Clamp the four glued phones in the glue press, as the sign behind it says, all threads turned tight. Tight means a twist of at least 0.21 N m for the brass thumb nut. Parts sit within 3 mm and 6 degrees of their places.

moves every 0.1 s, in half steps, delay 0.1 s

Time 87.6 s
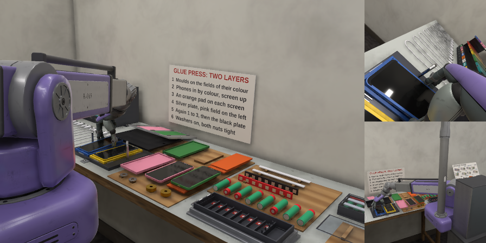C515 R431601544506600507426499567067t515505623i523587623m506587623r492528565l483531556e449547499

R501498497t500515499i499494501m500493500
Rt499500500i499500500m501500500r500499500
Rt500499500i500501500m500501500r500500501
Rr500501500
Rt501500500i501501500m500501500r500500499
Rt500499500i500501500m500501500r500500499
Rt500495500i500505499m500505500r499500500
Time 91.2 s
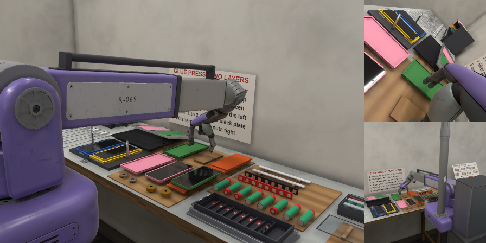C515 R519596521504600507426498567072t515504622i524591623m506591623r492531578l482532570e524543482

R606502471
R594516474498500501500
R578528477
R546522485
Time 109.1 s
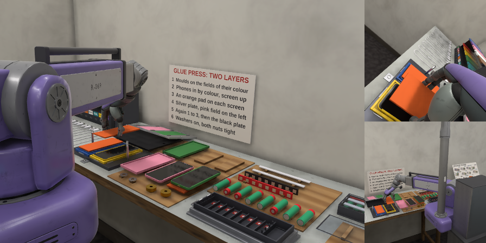C515 R441586520503600502428500569062t515508622i524585623m507585622r492528564l483531556e458532478

R499584498503500501500
R502554499
hold
R501500497
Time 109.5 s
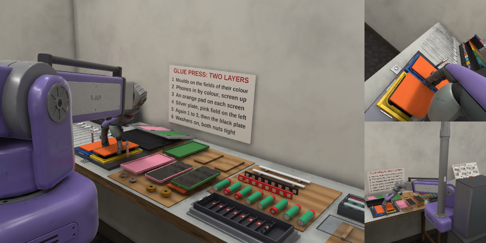C515 R441600521502600503428499569062t515508622i524585623m507585622r492528564l483531556e457545478

hold
hold
R501500497
R503502497
hold
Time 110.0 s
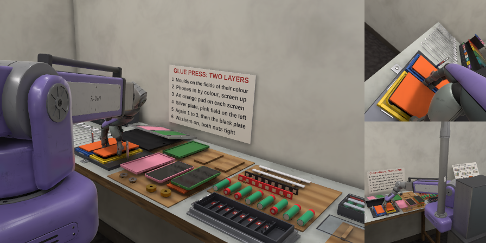C515 R441600520502600503428499569062t515508622i524585623m507585622r492528564l483531556e457545478

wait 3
Rt501508499i500495500m499494499r500500499
Rt500503500i500498500m500498500
Rt500499500i500501500m500501500r499500500
Rr499500500
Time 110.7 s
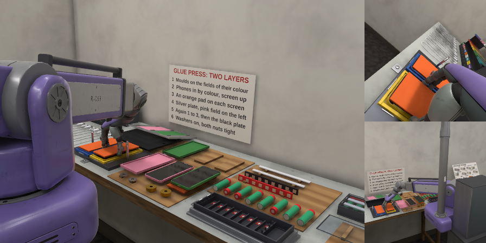C515 R441600520502600503428499569062t516508622i524585623m506585622r492528564l483531556e457546478

Rt500499500i500501500m500501500r500500499
Rt500499500i500501500m500501500r500500499
Rt500497500i500503500m500503500
Rt500496500i500505500m500505500r500500503l500499504
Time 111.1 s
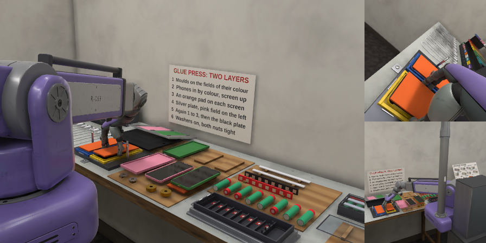C515 R441600520502600503428499569066t515506622i524587623m507587623r492528565l483531556e457546478

Rt500498499r500499505l500500505
Rt500499500r500502509l500501509
R499496498l500501506
R499476498r500501504l500500506
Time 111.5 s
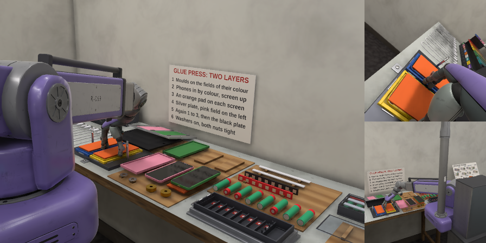C515 R441600520502600503428499569073t515503622i524591622m507591623r492528570l483531561e457546478

R501458497t500501500r499501503l500500505
R501464497r499501503
hold
R500496500r500501501l500501502
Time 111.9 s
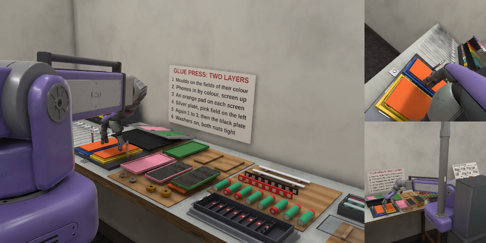C515 R441595520502600503428499569073t515503622i524592622m507592623r491530577l483531568e457541478

hold
hold
R505494506500488491500t500503500i500496501m500496501l500501501
R508490518499476483500t500507500i500493501m500492501l500501501
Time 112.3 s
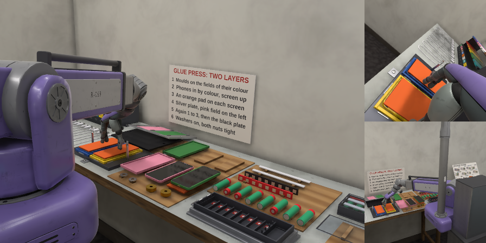C515 R441594520503600503427500568073t515504622i524591622m507592623r491531578l482532569e457541478

R510488526498468477500t500510500i500490500m500490500
R510488526500468476500t500510500i500490500m500490500
R511488524501468478500t500507500m500495500l500500501
R510490522501468478500t500505500i500498500m500496500
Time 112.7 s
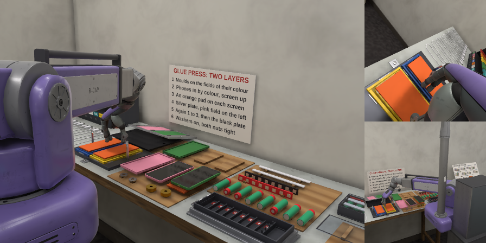C515 R443592526517598505415512552051t515514622i524580623m507580623r491532578l482532570e456537486

R511490524501468478500t500495500i500499500
R509490524500470476500t500500499i499495500m500495499r500499497l501500499
R511492524500470476500t500499500i500499500m500500499r500500499l500500501
R510492522501468478500t500504500m500501500l500500501
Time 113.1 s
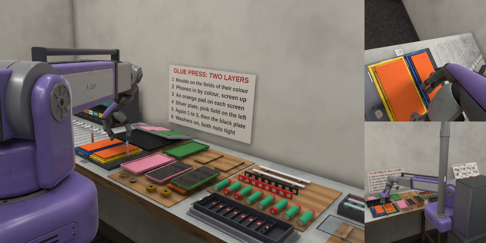C515 R446591531531594510409527532046t515515622i524576623m507576623r491531578l482532570e453534494

R510494522501468478500i500502500
R511494524501468478500
R513494529501470478500
R515496533501470478500
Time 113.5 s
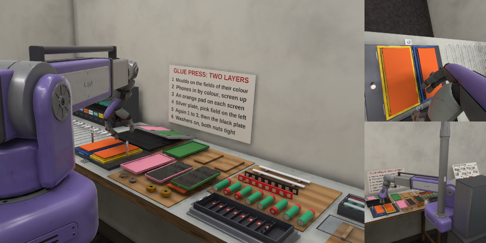C515 R449590536543588519410541512045t516517622i524577623m507578623r491532578l482532570e450532501

R517498536500468476500
R519498540500468476500
R522500543501470478500
R523504545501470478500
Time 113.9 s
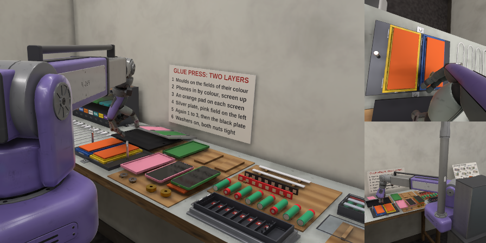C515 R452589545551581529417555492045t516518622i524577623m507578623r491532578l482532570e447531510

R523506545500468476500
R521506545500468476500
R520506544501468478500
R523508545501468478500
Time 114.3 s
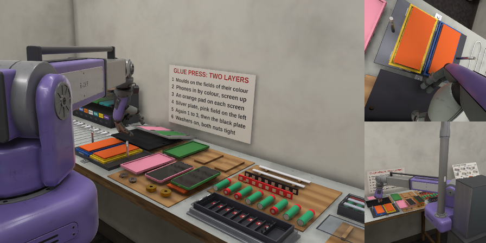C515 R457591555556572541431568475045t516518622i524577623m507578623r491532578l482532570e445533518

R523508545501468478500
R523508545501470478500
R522506543501470478500
R523506540501470478500
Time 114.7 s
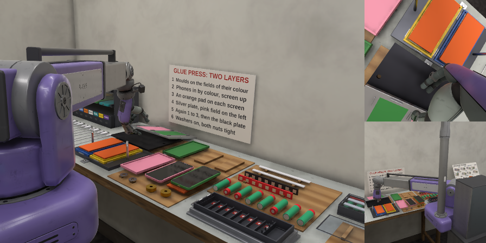C515 R462592565556564553449577462045t516518622i524578623m507578623r491532578l482532570e444536526

R514504526501480484500
hold
R499496498
hold
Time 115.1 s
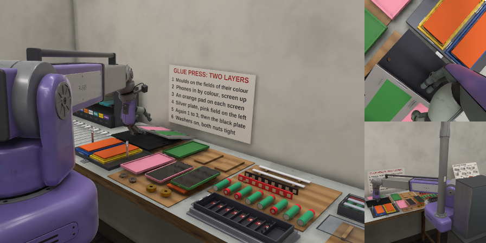C515 R464593570555559559461581457045t516518622i524578623m507578623r491532578l482532570e443539529

hold
hold
R508506507
R517512517
R524510524502500499500
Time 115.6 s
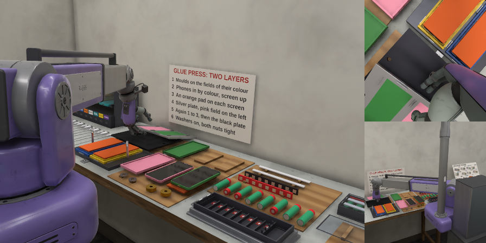C515 R465594571555558559461581457045t516518622i524578623m507578623r491532578l482532570e443539530

R524502524505500497500
R523494520511500490500
R520488519517500485500
R516484515524500480500i500498500
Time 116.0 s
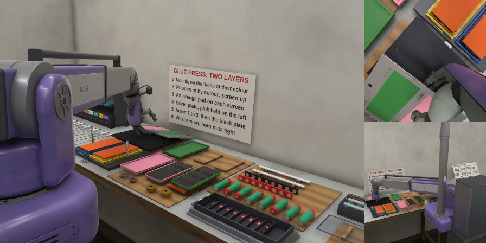C515 R469595576557553562464585461047t516518622i524580623m507578623r491532578l482532570e446541533

R513484509527500477500i500496500
R510484507526500475500i500495500
R507484506525500477500
R504488505517498485500i500496500m499497500
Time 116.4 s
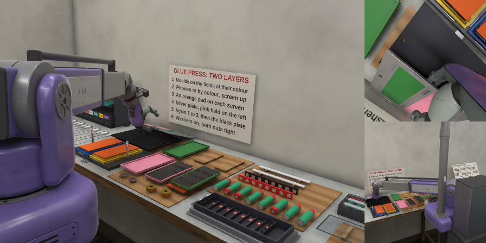C515 R472591579564532569478595476047t516518622i524579623m507580623r491532578l482532570e443545528

Ri500495500
R502496499501500497500m499497500
Rm500497499
hold
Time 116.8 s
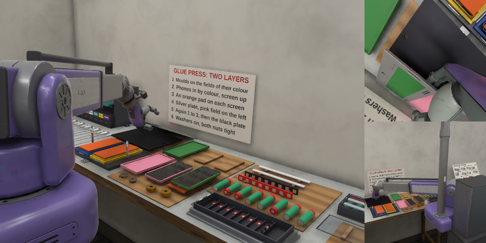C515 R472590579565526571483597481045t516518622i524578623m506578623r491532578l482532570e441547526

Rt499503500i499498500
Rt499504500m500499500
Rt500504500
Rt500504500i500498500m500499500
Rt500504500i500501500m500499500
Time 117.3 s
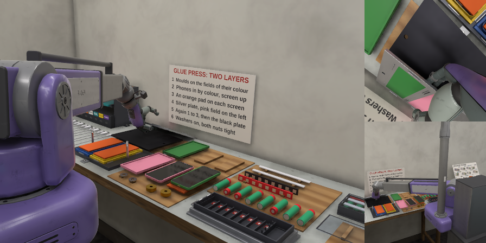C515 R472590579565526571483597481043t515521622i524578623m506579623r491532578l482532570e441547526

Rt500504500i500503500
Rt500504500i500503500
Rt500504500i500503500m500499500
Rt500504500i500503500
